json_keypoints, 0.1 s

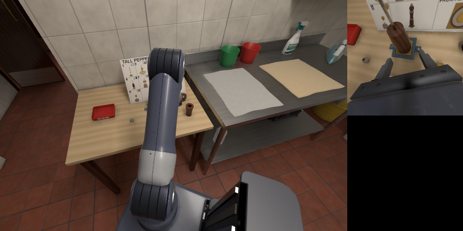R 292 -519 80, 61 -35 -71, -49 -87 1, 74. Camera -32 78 745, 23 -62 -75, -93 -35 0
{"arm": {"points": [219.2, -476.6, 165.4, 315.6, -478.5, 79.9, 269.3, -559.9, 80.7]}}

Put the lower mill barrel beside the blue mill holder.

{"arm": {"points": [232.2, -479.5, 168.2, 328.8, -481.5, 83.0, 282.4, -562.9, 83.9]}}
